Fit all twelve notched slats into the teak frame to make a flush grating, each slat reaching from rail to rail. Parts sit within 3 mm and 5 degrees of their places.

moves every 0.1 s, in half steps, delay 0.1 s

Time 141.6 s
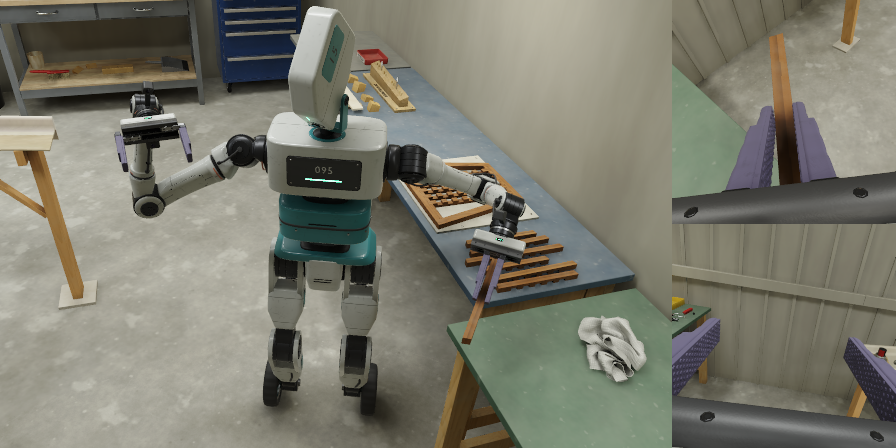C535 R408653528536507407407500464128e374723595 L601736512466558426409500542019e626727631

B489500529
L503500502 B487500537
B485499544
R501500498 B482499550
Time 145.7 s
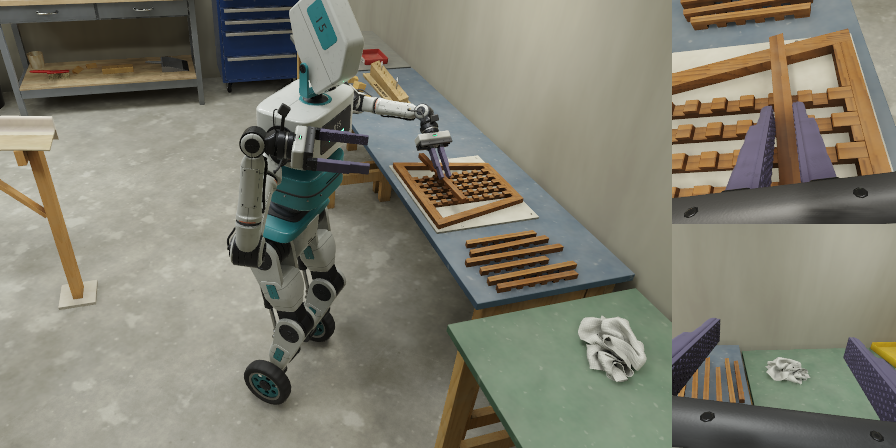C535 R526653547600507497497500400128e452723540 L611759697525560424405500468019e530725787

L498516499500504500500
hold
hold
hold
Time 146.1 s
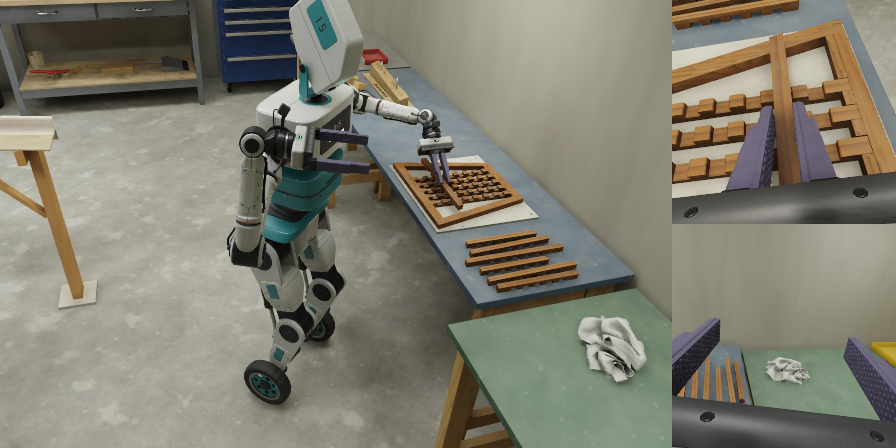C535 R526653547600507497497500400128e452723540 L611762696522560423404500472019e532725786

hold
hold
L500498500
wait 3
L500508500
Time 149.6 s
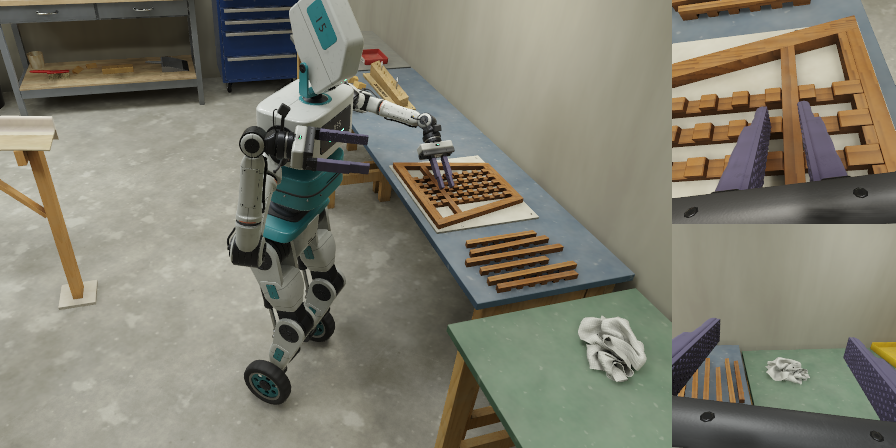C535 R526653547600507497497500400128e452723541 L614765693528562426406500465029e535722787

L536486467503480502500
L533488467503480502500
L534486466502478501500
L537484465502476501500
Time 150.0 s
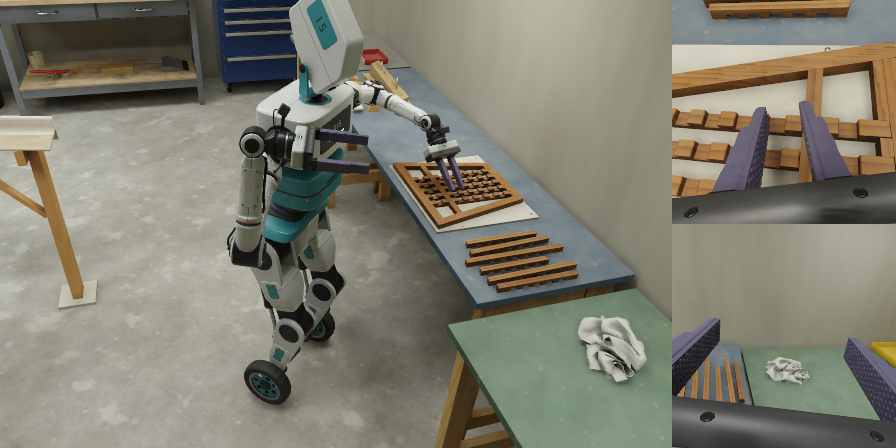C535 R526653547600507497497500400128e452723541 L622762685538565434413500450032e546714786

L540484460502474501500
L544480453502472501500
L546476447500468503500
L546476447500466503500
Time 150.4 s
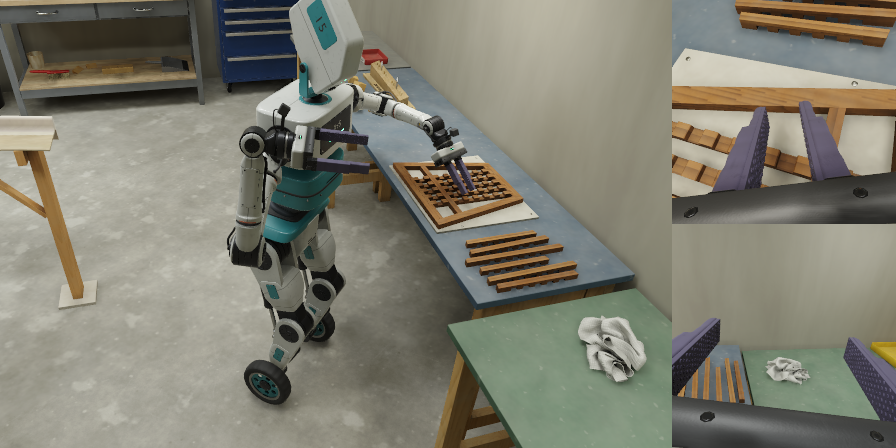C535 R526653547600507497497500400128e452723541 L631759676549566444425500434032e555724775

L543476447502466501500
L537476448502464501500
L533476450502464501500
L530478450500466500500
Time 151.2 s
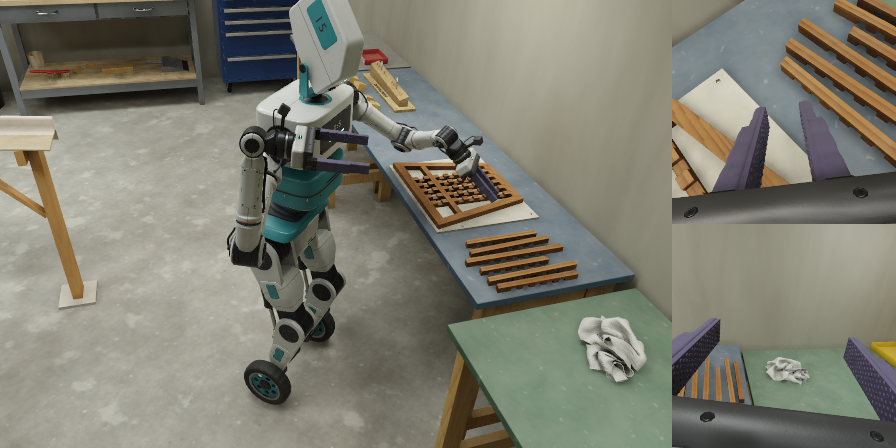C535 R526653547600507497497500400128e452723541 L646749653569568477469499405032e576737732

L512492459500466500500e541440436
L510496460500466500500e532440432
L507502458498466499500e522448426
L506510459500466497500e511456420
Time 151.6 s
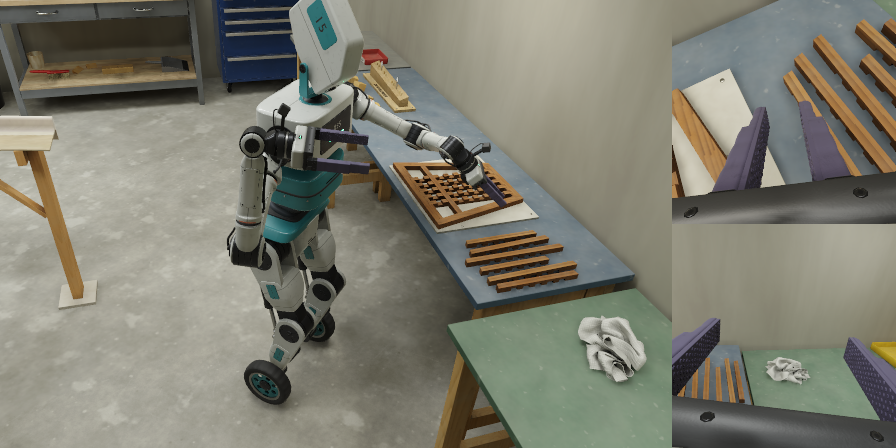C535 R526653547600507497497500400128e452723540 L649747644573568496495500400032e584725716

L506522459500468497500e499468416
L505532461500468497500e489474416
L506536469500476497500e486482429
L507532478500484497500e486488452
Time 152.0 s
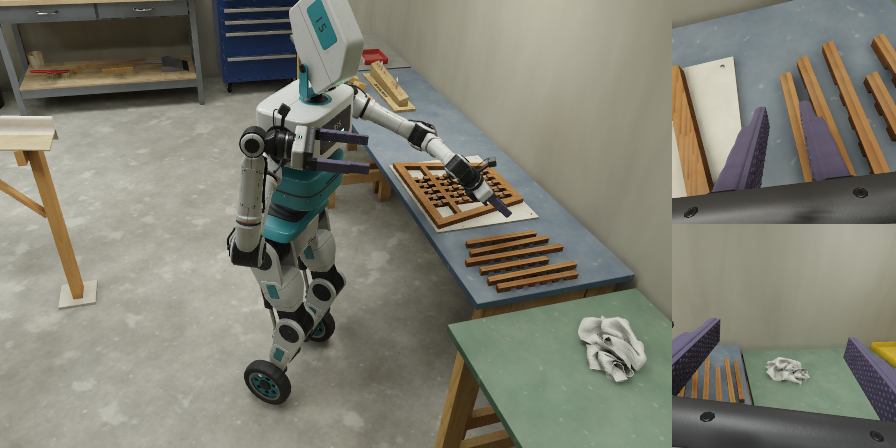C535 R526653547600507497497500400128e452723540 L651752635573567516521500402032e584717697

L503520490e493494477
L500508497e500498497
hold
hold
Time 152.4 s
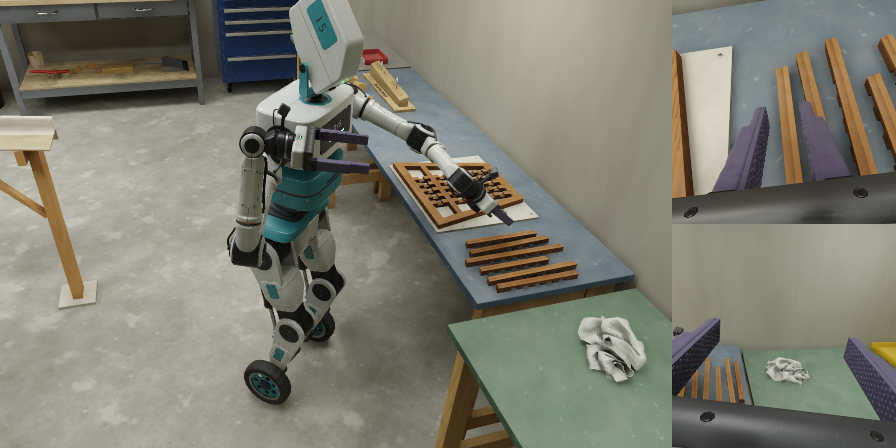C535 R526653547600507497497500400128e452723540 L652756632572566521528500404032e583715690

L518522503e503494500
L532546507501500498500e502490497
L528554509e501494496
L515552504e498500496
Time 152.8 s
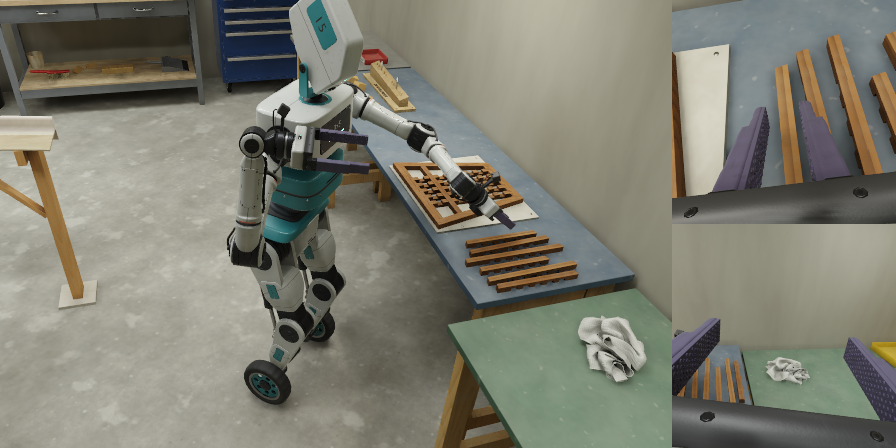C535 R526653547600507497497500400128e452723540 L655761633573565521528500404032e583714690

L506544499e496500495
L501532498e498498493
L500522500e500496497
L500514500e500496500
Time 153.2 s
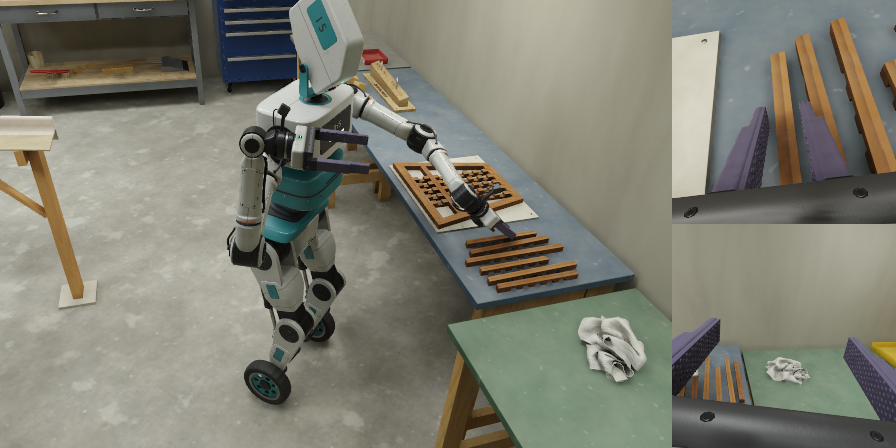C535 R526653547600507497497500400128e452723540 L657771633573565521528500404032e582714688

hold
L500500500
L500500500502500501468
hold
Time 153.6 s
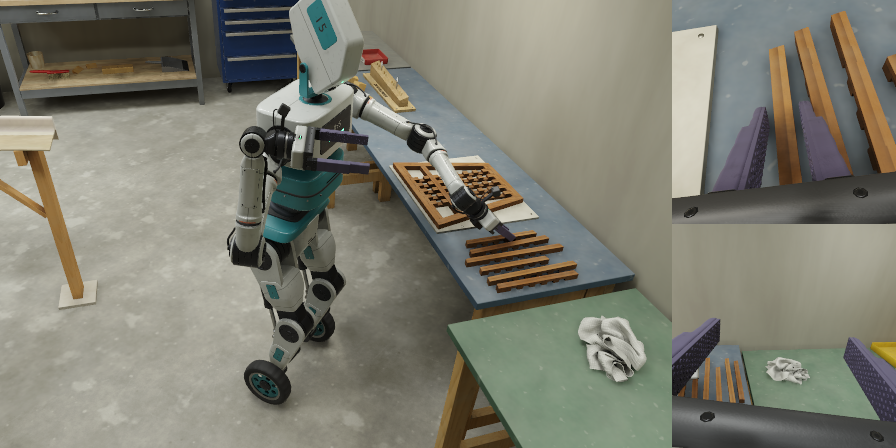C535 R526653547600507497497500400128e452723540 L657773633573565521528500404032e582713688

hold
hold
hold
hold
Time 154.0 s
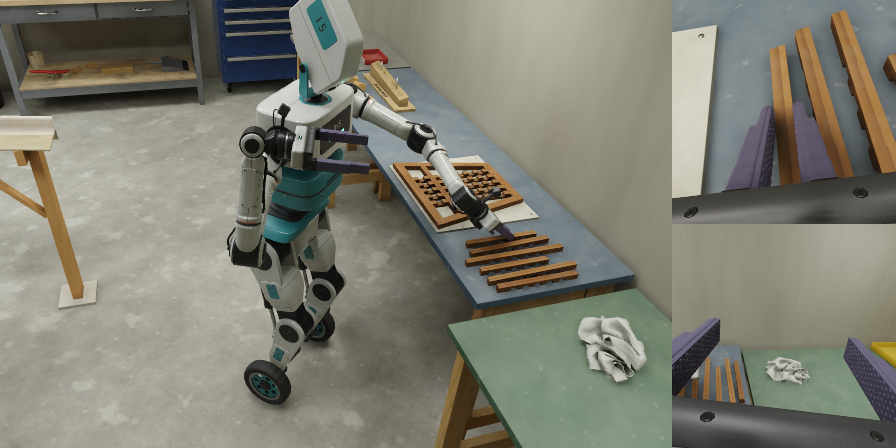C535 R526653547600507497497500400128e452723540 L657773634573565522528501404019e582713688

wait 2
L500482500e506482505
L502462501499502502500e516464512
L511450506499510504500e525450529
L526446509500518507500e527448543
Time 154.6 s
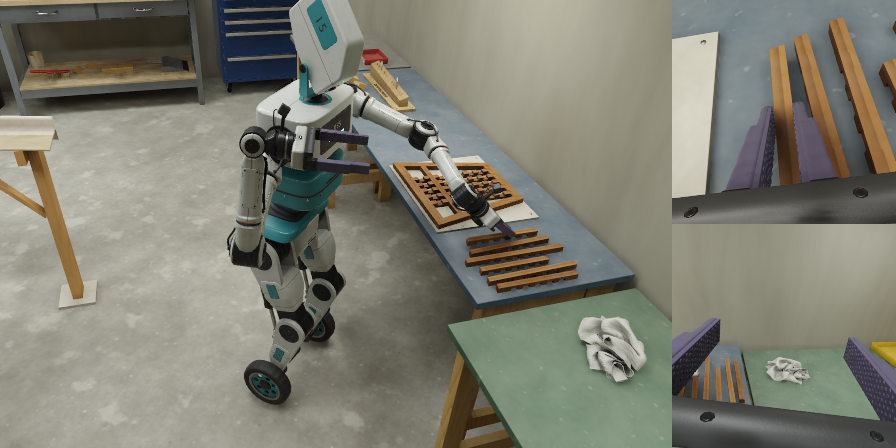C535 R526653547600507497497500400128e452723540 L658769633573566521527500404019e584709689

L549448515497526510500
L570452521497532510500
L581456526498536509500
L580458531500536507500
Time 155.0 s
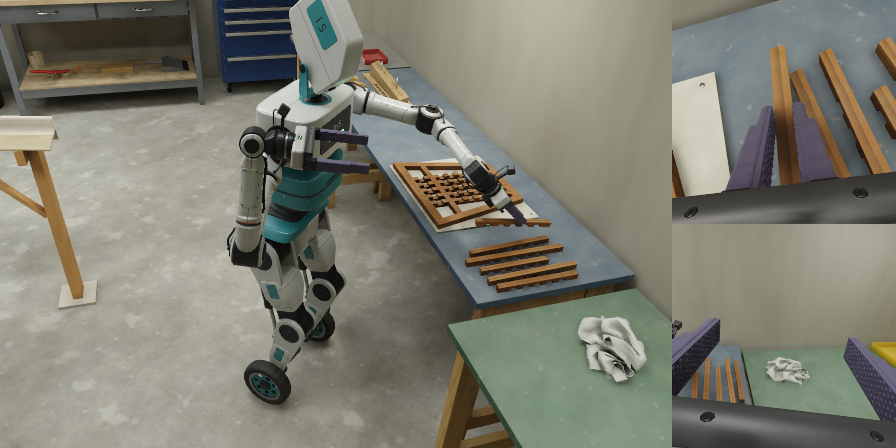C535 R526653547600507497497500400128e452723540 L668757637571570506508500400019e589700701

L572460535499534504500
L562468537500534503500
L552474540502532501500
L544478541502530501500
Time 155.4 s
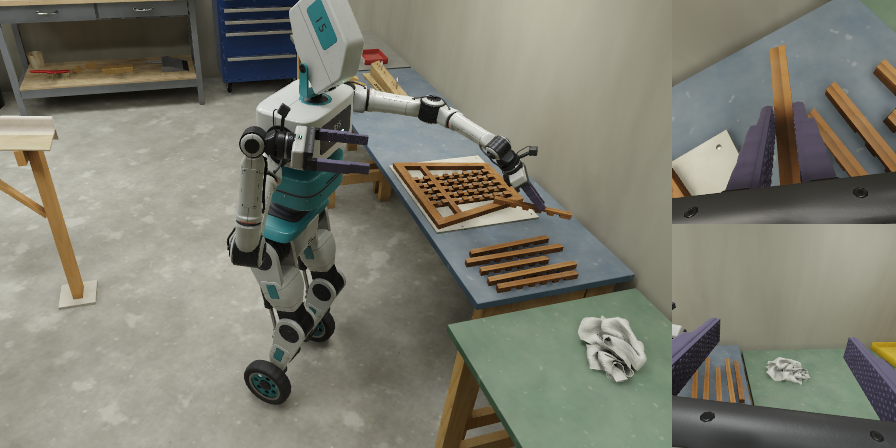C535 R526653547600507497497500400128e452723540 L684749644566574487482500402019e591696711

L534482544502530501500
L525486547502530501500
L517490551500530500500
L507492556500532500500
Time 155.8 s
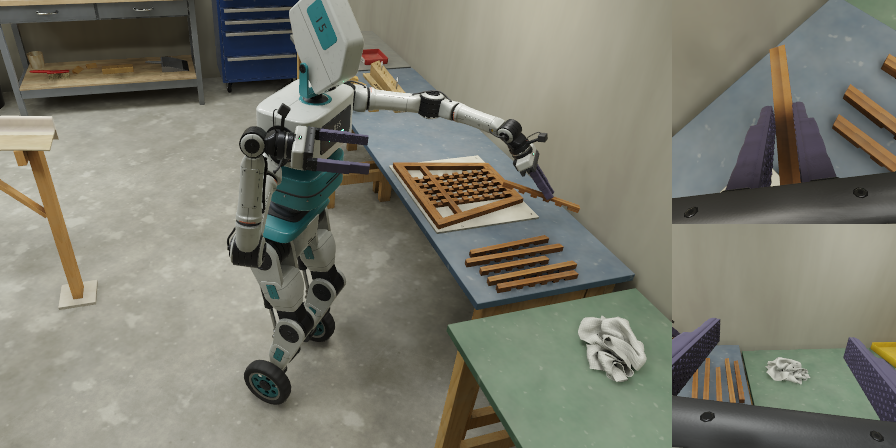C535 R526653547600507497497500400128e452723540 L692745654561575473460500409019e592695719

L494498564502534501500
L482502569502536501500
L468506574500536500500
L453512578498536499500
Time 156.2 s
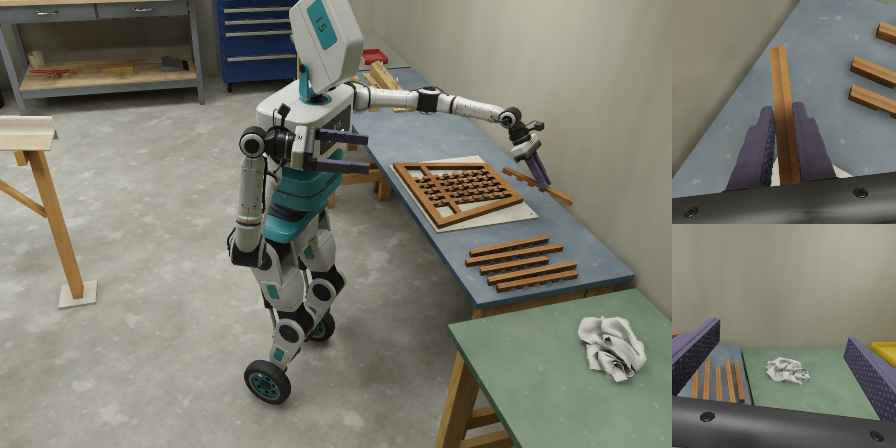C535 R526653547600507498497500400128e452723540 L691744668552575459438500422019e590697733

L443518577498536499500
L434522576498534499500
L431524571498530499500
L426526567497528500500
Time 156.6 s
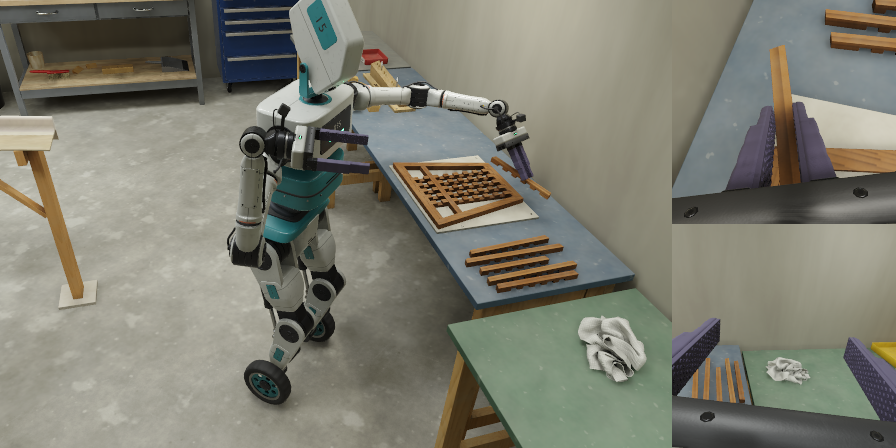C535 R526653547600507498498500400128e452723540 L679748686540574446419500441019e583701753

L421530563496528499500
L421534560494526498500
L423536557494526498500
L431538551493526500500
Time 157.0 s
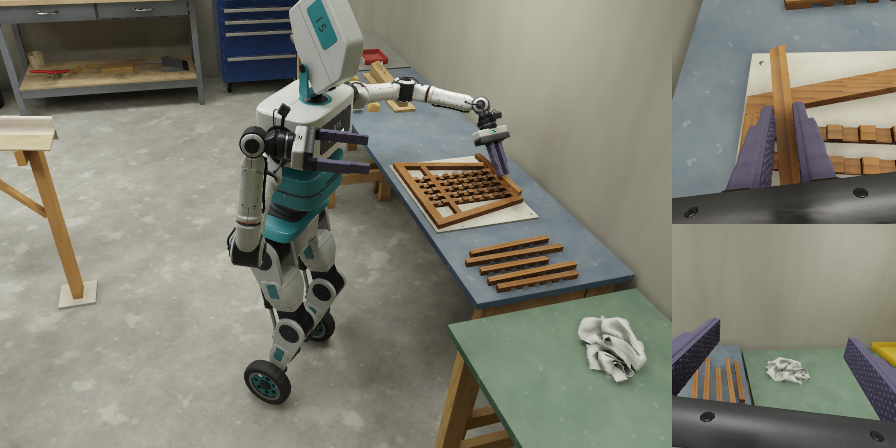C535 R526653547600507498498500400128e452723540 L662754700530571436409501458019e571703770

L456538532493520500500
L483536512496510499500
L494522501
hold
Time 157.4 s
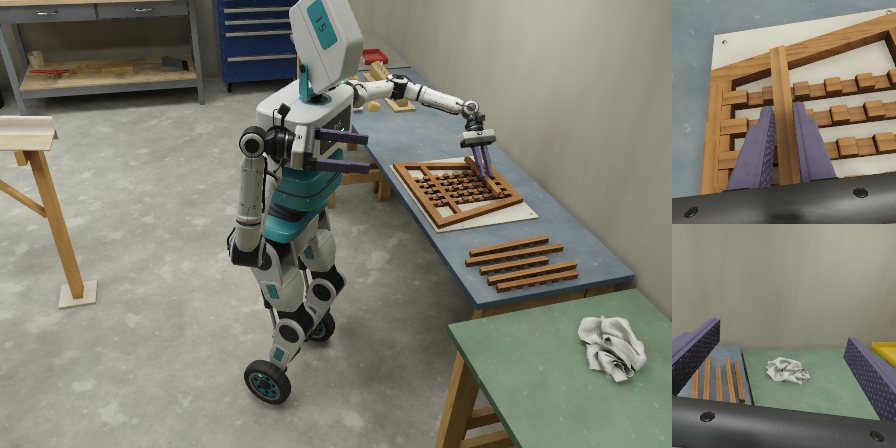C535 R526653547600507497497500400128e452723540 L652762708521567429404500472019e566704775

hold
hold
L500508500
L500514500
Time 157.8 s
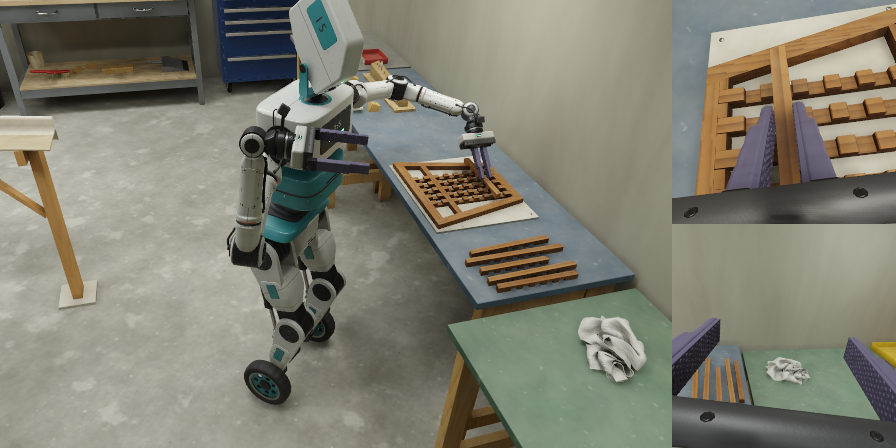C535 R526653547600507497497500400128e452723540 L652763708521567429404500472019e566704775

L498516499
L498514499
L501508496
L503504492
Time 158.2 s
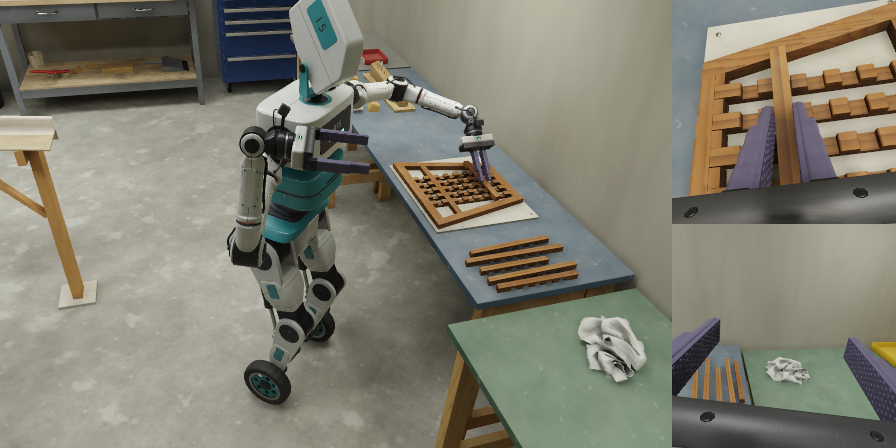C535 R526653547600507497497500400128e452723540 L651766707521567429404500472019e566705775

L502504494498502499500
L502506497496502499500
L500508500496500499500
L499508502
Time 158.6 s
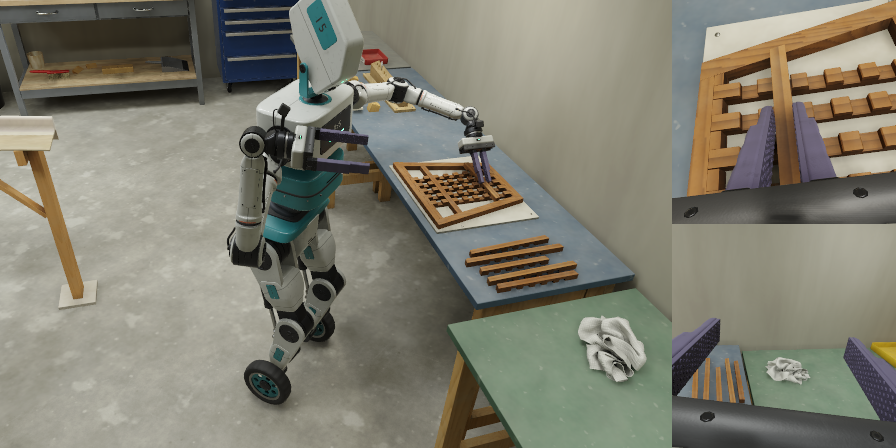C535 R526653547600507497497500400128e452723540 L652767707521566428404500472019e567706774

hold
hold
L498506499
L498512499
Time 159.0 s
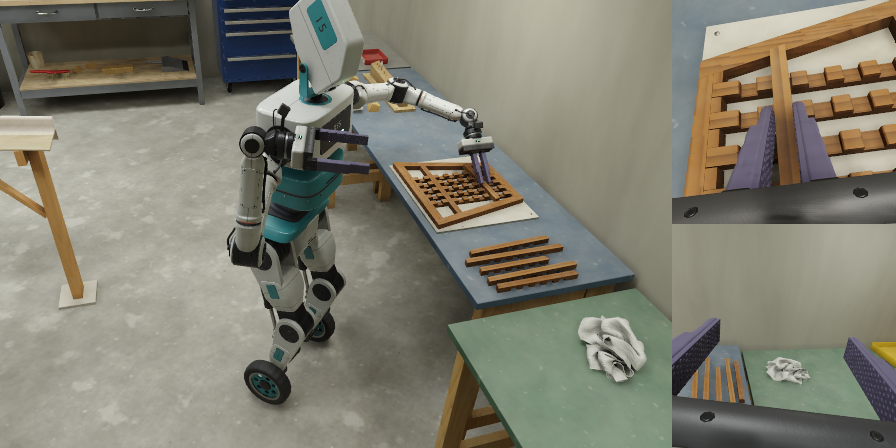C535 R526653547600507497497500400128e452723540 L652768707521566427404500472019e567706774

L498514499
L500510500500498500500
L500506500
L500504500500500500510
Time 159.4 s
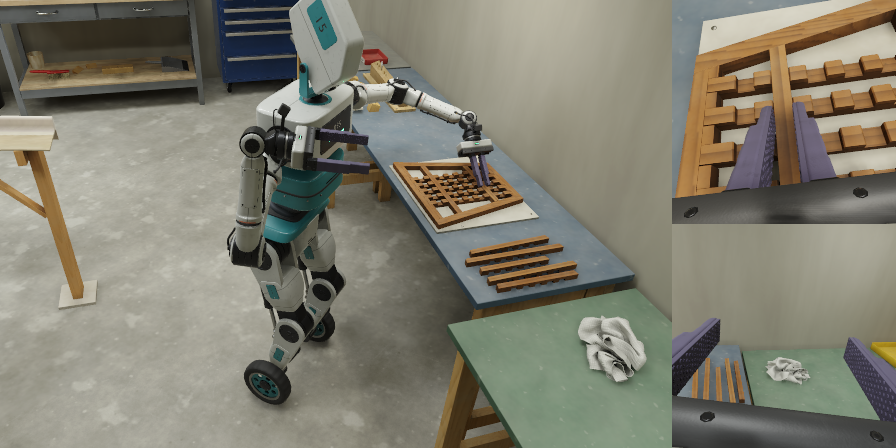C535 R526653547600507497497500400128e452723540 L652771707522566428404500472019e566707774

hold
hold
hold
hold
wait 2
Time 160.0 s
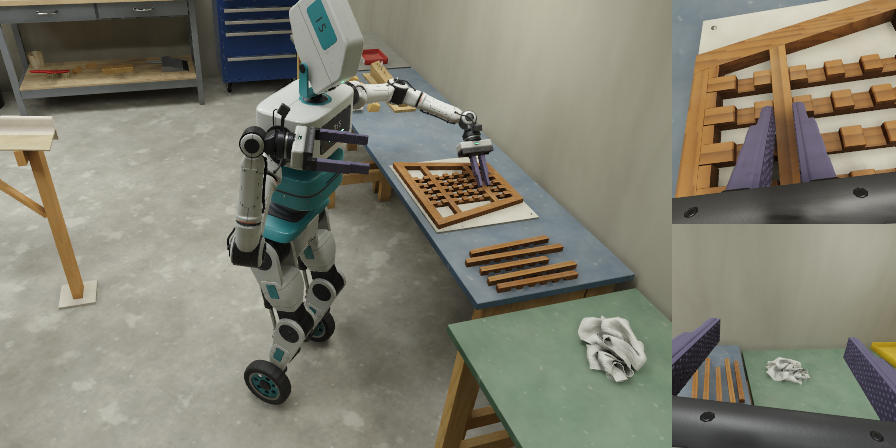C535 R526653547600507497497500400128e452723540 L651771707521566428404500472020e567707774

L500502500
L500496500
L500482500
L501466496
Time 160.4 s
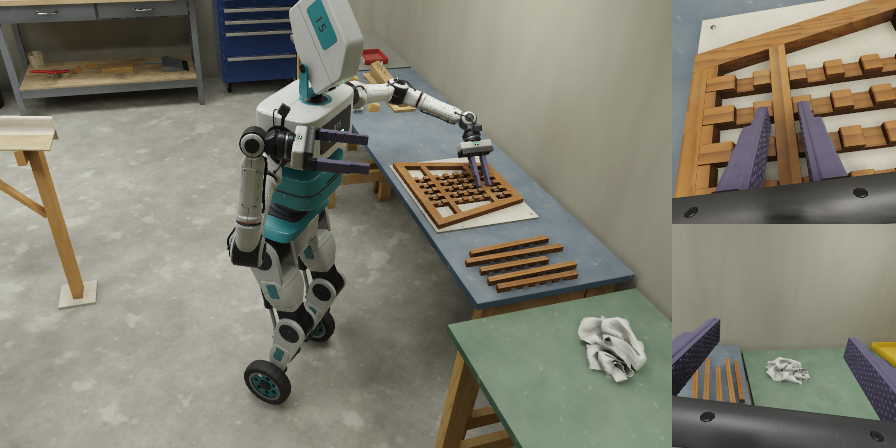C535 R526653547600507497497500400128e452723540 L651770707521566428404500472029e566707774

L503460467503496500500
L504464432504492501500
L506466414503490502500
L509466409502488501500
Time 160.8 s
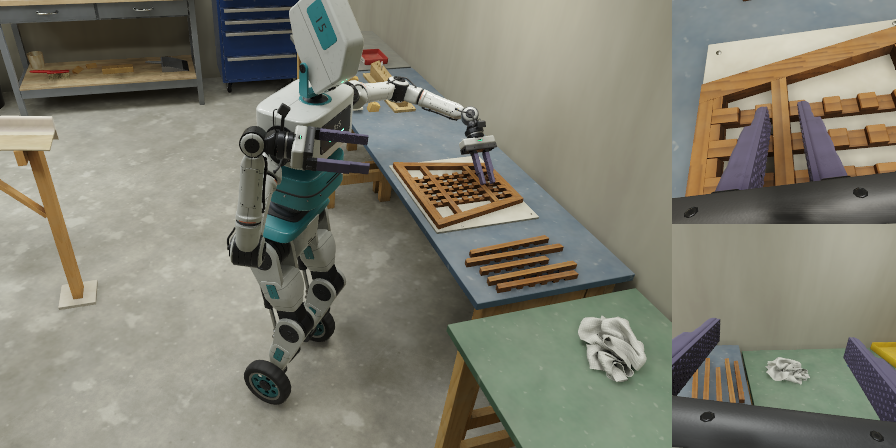C535 R526653547600507497497500400128e452723540 L652762697524567430405500468029e567705774

L512468411500484500500
L513468414498482499500
L513472424497480498500
L516478437494478498500
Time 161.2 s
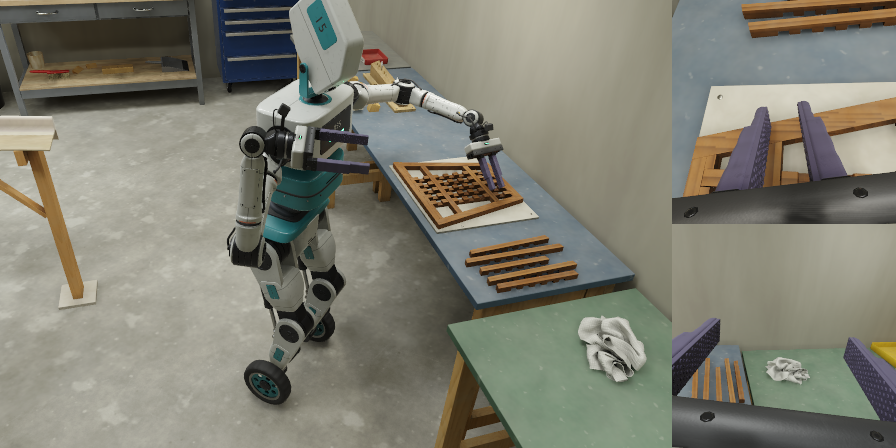C535 R526653547600507497497500400128e452723540 L655755677533567433410501457029e572705768

L517482448494476498500
L517486455494476498500
L516488462495478496500
L515492471495478496500
